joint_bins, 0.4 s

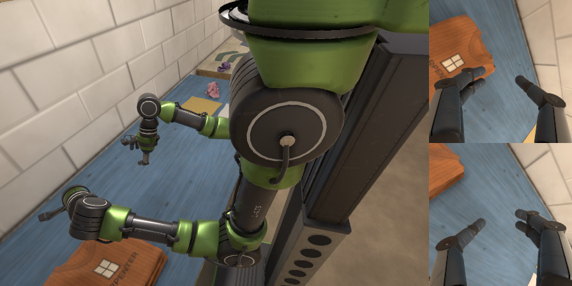R joints -20 7 112 19 -107 66, 543 -53 1131, 57 -10 -82, 56 -68 47, 50, tips 0 -34 145, 12 33 147, -12 33 147. L joints 10 -2 111 49 -53 114, 610 219 1131, 57 -10 -82, 61 -61 50, 51, tips 0 35 145, 12 -33 146, -12 -33 146. Torso joints 836. Base. Camera 102 467 1725, 18 -72 -67, -97 -23 -2

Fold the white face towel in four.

128 128 128 128 128 128 101 128 128 128 128 128 128 128 128 128 128 128 128 128 128 128 103 128 128 128 128 128 128 128 128 128 128 119 54 125
